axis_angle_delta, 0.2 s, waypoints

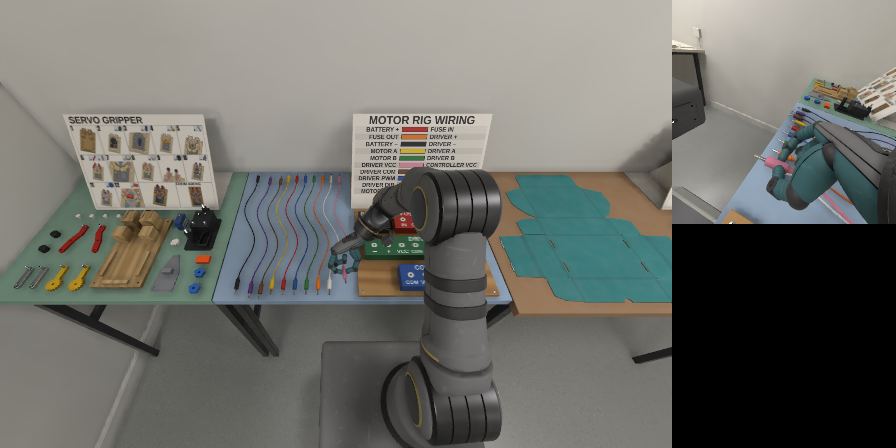R 349 138 68, -51 0 -86, 1 100 0, 2, tips 15 28 90, 17 47 92, 6 38 53. Base. Head 0 52. Camera 15 159 703, 62 0 -79, 0 -100 0

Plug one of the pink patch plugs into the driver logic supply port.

position: 0.0 1.0 8.0; rotation: 0.04 1.00 -0.04 0.3; gripper: 0.1; thumb: 0.1 1.2 -0.6; index: 0.0 -1.2 -0.8; middle: 0.0 0.0 0.0
base: 0.0 -0.1 0.0
